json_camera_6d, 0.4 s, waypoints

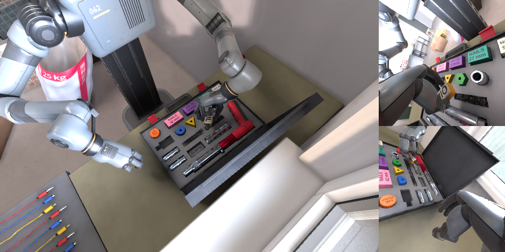R -199 116 675, 7 46 89, 95 25 -20, 40, tips 17 18 124, 26 75 125, 6 75 124, -13 40 66. L 75 -34 769, 0 75 66, 98 15 -16, 27, tips 17 -25 124, 26 -69 125, 6 -69 124, -13 -42 57. Base. Camera 758, -7 -45 -89
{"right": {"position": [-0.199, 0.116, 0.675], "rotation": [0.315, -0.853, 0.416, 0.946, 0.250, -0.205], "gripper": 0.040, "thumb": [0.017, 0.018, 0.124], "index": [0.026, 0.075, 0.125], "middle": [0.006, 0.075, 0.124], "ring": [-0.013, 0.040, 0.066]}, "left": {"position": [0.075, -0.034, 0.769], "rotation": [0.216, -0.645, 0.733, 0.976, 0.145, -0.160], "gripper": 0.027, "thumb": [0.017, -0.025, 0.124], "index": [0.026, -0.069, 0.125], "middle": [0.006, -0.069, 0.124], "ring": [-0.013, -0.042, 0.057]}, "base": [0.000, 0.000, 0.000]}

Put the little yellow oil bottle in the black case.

{"right": {"position": [-0.199, 0.116, 0.675], "rotation": [0.315, -0.853, 0.415, 0.946, 0.250, -0.205], "gripper": 0.040, "thumb": [0.017, 0.018, 0.124], "index": [0.026, 0.075, 0.125], "middle": [0.006, 0.075, 0.124], "ring": [-0.013, 0.040, 0.067]}, "left": {"position": [-0.035, 0.007, 0.757], "rotation": [0.596, -0.502, 0.627, 0.786, 0.523, -0.329], "gripper": 0.013, "thumb": [0.018, -0.040, 0.120], "index": [0.025, -0.062, 0.124], "middle": [0.006, -0.062, 0.122], "ring": [-0.013, -0.041, 0.057]}, "base": [0.000, 0.000, 0.000]}
